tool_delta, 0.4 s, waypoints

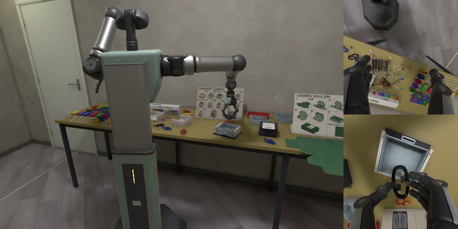R 412 532 1481, 0 100 0, -97 0 25, 40, tips 0 -29 145, 23 26 146, 0 29 146, -23 26 146. L -512 322 1557, -1 100 0, -100 -1 8, 126, tips 0 76 145, 23 -74 147, 0 -74 147, -23 -74 147. Base. Camera 659, -1 32 95, 100 4 0

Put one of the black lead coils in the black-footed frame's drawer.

R556516537499499545485t500516496i500493498m500489497r500493498 L500501500 B500500500
